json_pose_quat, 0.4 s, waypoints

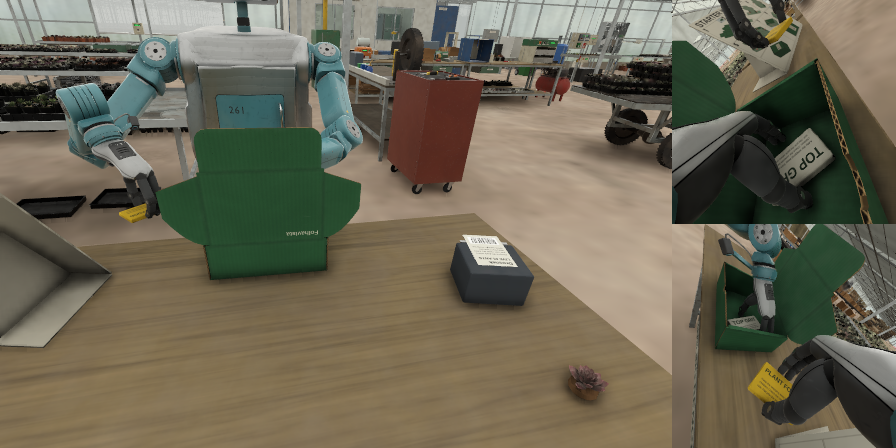R 524 -241 949, 0 0 -100, 75 66 0, 45, tips 15 15 124, 21 75 126, 4 76 126. L 572 -36 836, 0 0 -100, -41 91 0, 84, tips 15 0 124, 21 -96 125, 5 -102 124. Base. Camera 1249 -22 1287, -84 23 -49, 24 97 3
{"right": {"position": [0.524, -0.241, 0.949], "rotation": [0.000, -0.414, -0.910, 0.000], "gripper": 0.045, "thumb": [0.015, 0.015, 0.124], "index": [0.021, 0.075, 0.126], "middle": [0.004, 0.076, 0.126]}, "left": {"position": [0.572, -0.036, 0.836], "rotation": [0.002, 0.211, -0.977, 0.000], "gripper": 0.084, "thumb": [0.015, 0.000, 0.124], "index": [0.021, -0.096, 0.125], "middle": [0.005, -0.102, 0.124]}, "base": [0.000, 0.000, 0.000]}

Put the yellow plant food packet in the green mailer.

{"right": {"position": [0.524, -0.242, 0.949], "gripper": 0.030, "thumb": [0.016, 0.028, 0.122], "index": [0.020, 0.066, 0.124], "middle": [0.004, 0.070, 0.124]}, "left": {"position": [0.572, -0.036, 0.863], "gripper": 0.058, "thumb": [0.016, -0.015, 0.125], "index": [0.021, -0.085, 0.126], "middle": [0.004, -0.090, 0.125]}}
